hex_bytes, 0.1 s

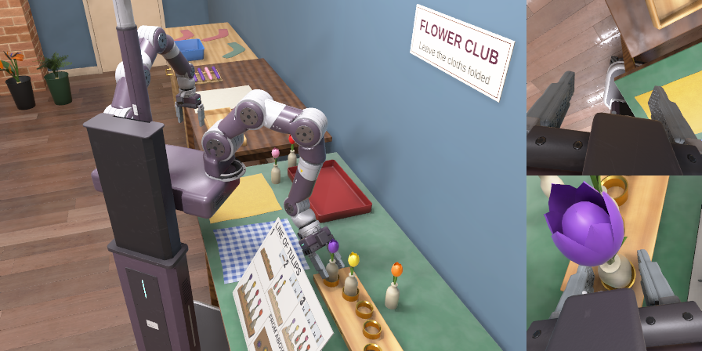R 180 998 1041, 45 68 -58, -79 0 -61, 56. L -335 859 1817, 0 100 0, 92 0 -39, 94. Base. Camera 1074, -2 53 85, 100 3 0

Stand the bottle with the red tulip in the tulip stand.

7D47F3720800800800673800800800800800800000800800800
